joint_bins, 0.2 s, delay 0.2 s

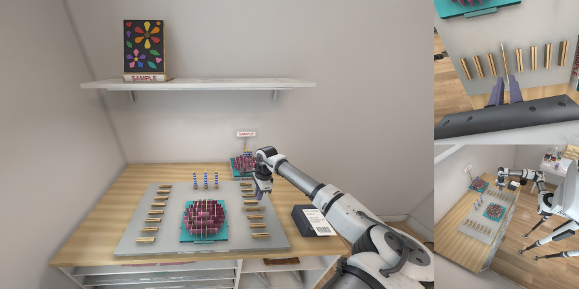R joints 73 93 -89 98 -87 91 -69, 721 -211 119, 0 0 -100, 100 7 0, 12. Torso joints 675. Base. Camera 260 -3 653, 87 -3 -49, -4 -100 0

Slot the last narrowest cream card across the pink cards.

129 126 125 127 126 126 127 29 128 128 128 128
